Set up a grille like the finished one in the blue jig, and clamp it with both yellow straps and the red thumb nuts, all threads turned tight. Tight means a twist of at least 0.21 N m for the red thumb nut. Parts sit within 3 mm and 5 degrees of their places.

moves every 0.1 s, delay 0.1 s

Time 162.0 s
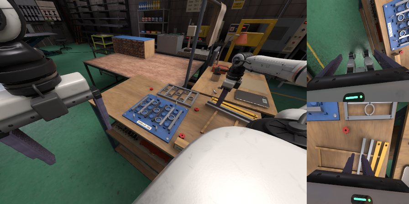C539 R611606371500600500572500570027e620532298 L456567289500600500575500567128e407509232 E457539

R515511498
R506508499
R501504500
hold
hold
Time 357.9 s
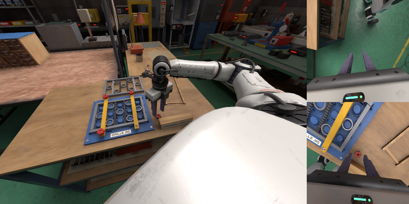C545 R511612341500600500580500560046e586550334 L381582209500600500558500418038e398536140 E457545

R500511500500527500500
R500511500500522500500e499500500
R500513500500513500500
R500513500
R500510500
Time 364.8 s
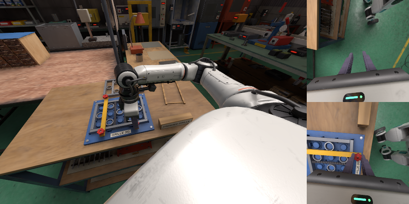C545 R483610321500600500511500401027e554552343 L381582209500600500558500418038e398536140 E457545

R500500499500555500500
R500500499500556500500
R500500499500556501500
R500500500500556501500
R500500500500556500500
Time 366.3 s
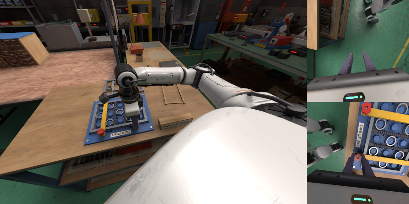C545 R483610321500600500487500599027e553557342 L381582209500600500558500418038e398537139 E457545

R501500500500556500500
R501500500500556500500
R501500500500556500500
R501500500500556500500
R501500500500556500500e500494501
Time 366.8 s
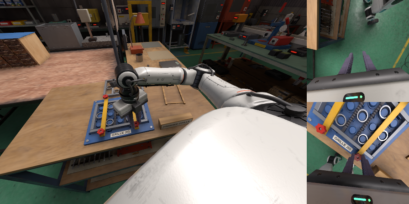C545 R483610321500600500580500560027e554558342 L381582209500600500558500418038e398536139 E457545

R501500500500556500500
R501500500500556500500e501496501
R501500500500556500500
R501500499500556500500
R501500499500556500500
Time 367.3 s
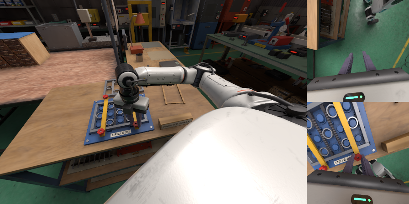C545 R483610321500600500592500461027e554557342 L381582209500600500558500418038e398536140 E457545

R500501499500552500511
R500500499500533500500
R500500500500512500500
hold
hold
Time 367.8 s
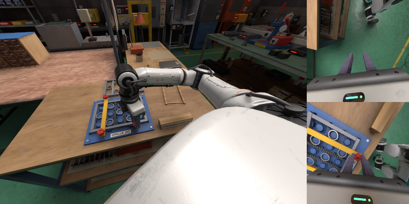C545 R483610321500600500553500415032e553559341 L381582209500600500558500418038e398536140 E457545

hold
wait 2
R500500500500476500500
R500500500500452500500
R500500500500443500500
R500500500500442500500
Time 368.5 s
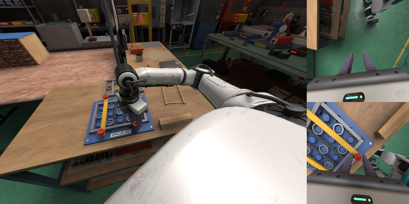C545 R483610321500600500579500439038e554558342 L381582209500600500558500418038e398536140 E457545

R500500500500442500500
R500500500500442500500
R499500500500442500500
R499500500500442500500
R500500500500441500500e502492502
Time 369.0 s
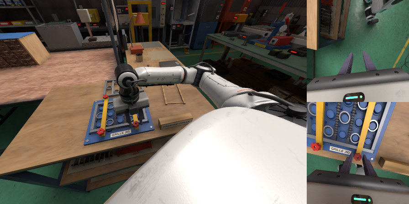C545 R483610321500600500591500542038e554556342 L381582209500600500558500418038e398536140 E457545

R500500500500441500500
R500500500500442500500
R500500500500442500500
R500500500500442500500
R500500500500442500500
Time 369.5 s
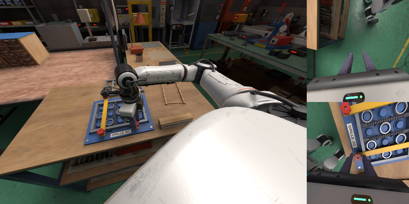C545 R483610321500600500505500600038e554553343 L381582209500600500558500418038e398536140 E457545

R500500500500442500500
R500500500500442500500
R500500500500442500500
R500500500500442500500
R500500500500442500500
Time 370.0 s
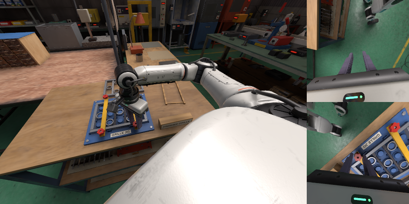C545 R483610321500600500414500551038e554552343 L381582209500600500558500418038e398536140 E457545

R500500500500442500500
R501500500500442499500
R501500500500441499500e499494501
R500500500500441500500
R500500500500446500462
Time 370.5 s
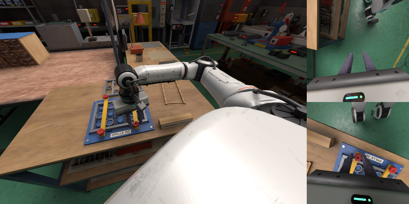C545 R483610321500600500416500446038e554550343 L381582209500600500558500418038e398536140 E457545

R500500500500466500500
hold
hold
hold
R500500500500500500500
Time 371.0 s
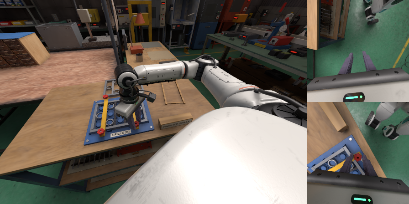C545 R483610321500600500453500412038e554550343 L381582209500600500558500418038e398536140 E457545

hold
hold
hold
hold
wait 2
R500500500500524500500
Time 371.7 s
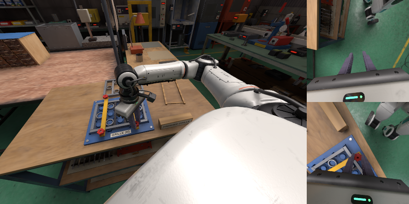C545 R483610321500600500453500412027e554550343 L381582209500600500558500418038e398536140 E457545

R500500500500548500500
R500500500500558500500
R500500500500558500500
R500500500500558500500
R500500500500558500500
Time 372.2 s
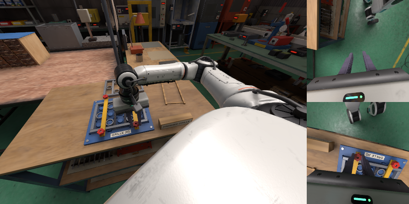C545 R483610321500600500400500492027e554552343 L381582209500600500558500418038e398536140 E457545

R500500500500559500500e500500500
R500500500500559500500
R501500500500558500500
R501500500500558500500
R501500500500558500500
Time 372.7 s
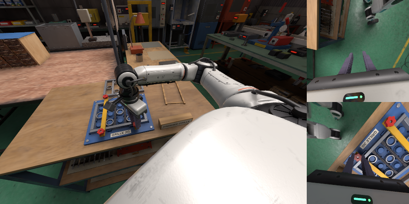C545 R483610321500600500438500578027e554552343 L381582209500600500558500418038e398536140 E457545

R501500500500558500500
R501500500500558500500
R501500500500558500500
R501500500500558500500
R501500500500559500500e501500500
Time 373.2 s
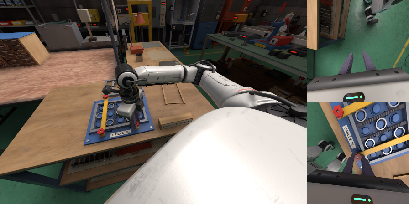C545 R483610321500600500541500591027e554555342 L381582209500600500558500418038e398536140 E457545

R501500499500559500500
R501500499500558500500
R501500499500558500500
R501500499500558500500
R501500499500558500500
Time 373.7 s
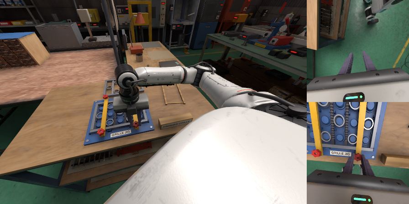C545 R483611321500600500600500506027e554556342 L381582209500600500558500418038e398536139 E457545

R500500499500558500500
R500500499500558500500
R500500499500554500511
R500500499500534500500
R500500499500512500500
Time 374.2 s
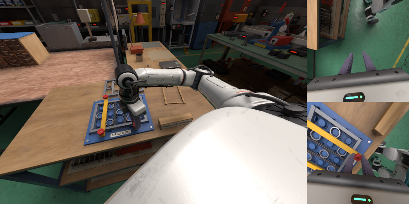C545 R483611321500600500557500418027e553559341 L381582209500600500558500418038e398536139 E457545

R500500500500502500500
hold
hold
hold
R500500500500476500500
R500500500500451500500
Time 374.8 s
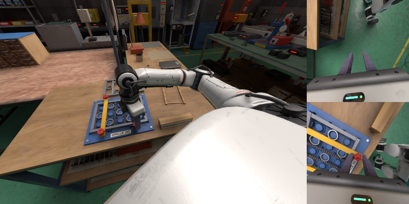C545 R483611321500600500553500415038e553560341 L381582209500600500558500418038e398536140 E457545

R500500500500442500500e501492502
R500500500500442500500
R500500500500442500500
R500500500500442500500
R500499500500442500500
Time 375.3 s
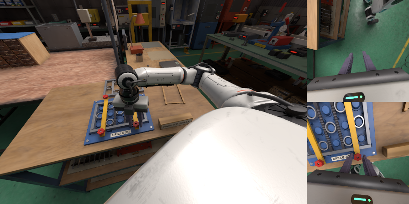C545 R483611321500600500600500500038e554557342 L381582209500600500558500418038e398536140 E457545

R500500500500442500500
R500500500500442500500
R500500500500442500500
R500500500500442500500
R500500500500442500500
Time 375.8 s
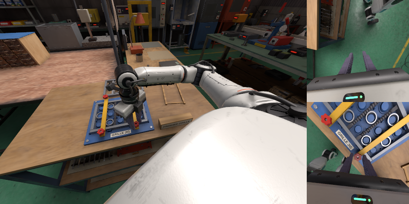C545 R483611321500600500547500588038e554555342 L381582209500600500558500418038e398536140 E457545

R500500500500441500500
R500500500500441500500
R500500500500442500500e500493501
R500500500500442500500
R500500500500442500500
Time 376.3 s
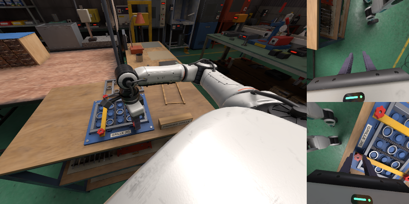C545 R483611321500600500443500582038e554553343 L381582209500600500558500418038e398536140 E457545

R500500500500442499500
R500500500500442499500
R500500500500442500500
R500500500500442500500
R500500500500442500500
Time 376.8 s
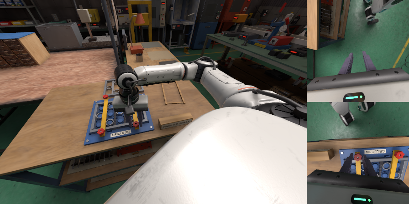C545 R483611321500600500401500487038e554551343 L381582209500600500558500418038e398536140 E457545

R500500500500442500500
R500500500500446500462
R500500500500466500500
R500500500500487500500
hold
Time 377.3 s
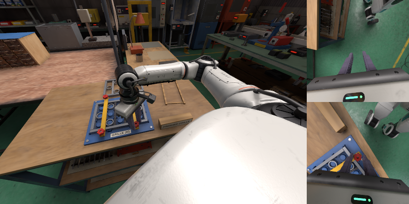C545 R483611321500600500452500412038e554550343 L381582209500600500558500418038e398536139 E457545

hold
hold
hold
hold
R500500500500525500500
R500500500500549500500e499499500
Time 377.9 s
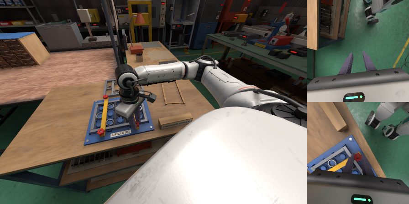C545 R483611321500600500450500413027e554550343 L381582209500600500558500418038e398536139 E457545

R500500500500557500500
R500500500500558500500
R500500500500559500500
R500500500500558500500
R500500500500558500500
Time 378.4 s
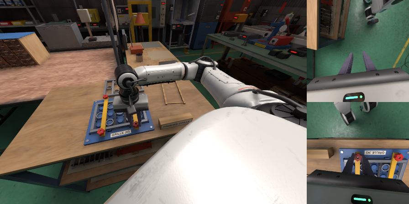C545 R483611321500600500400500503027e554551343 L381582209500600500558500418038e398536140 E457545

R500500500500558500500
R501500500500559500500
R501500500500559500500e501500500
R501500500500558500500
R501500500500558500500
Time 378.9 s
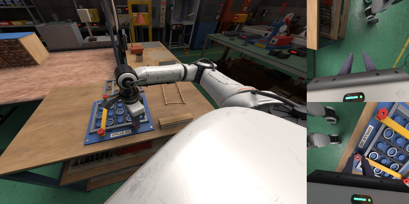C545 R483611321500600500457500590027e554553343 L381582209500600500558500418038e398536140 E457545

R501500500500558500500
R501500500500558500500
R501500500500558500500
R501500500500559500500
R501500500500559500500
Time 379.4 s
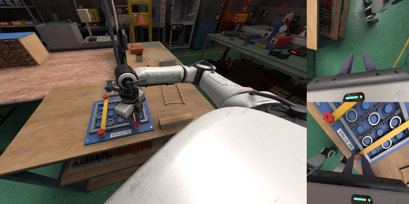C545 R483611321500600500560500580027e554555342 L381582209500600500558500418038e398536139 E457545

R501500499500558500500
R501500499500558500500
R501500499500558500500e501501500
R500500499500558500500
R500500499500558500500
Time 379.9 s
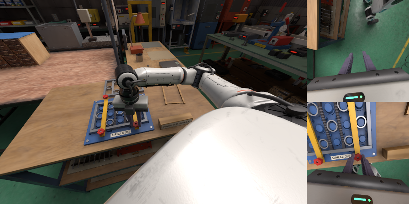C545 R483611321500600500599500484027e554557342 L381582209500600500558500418038e398536139 E457545

R500500499500558500500
R500500499500555500511
R500500500500534500500
R500500500500512500500
hold
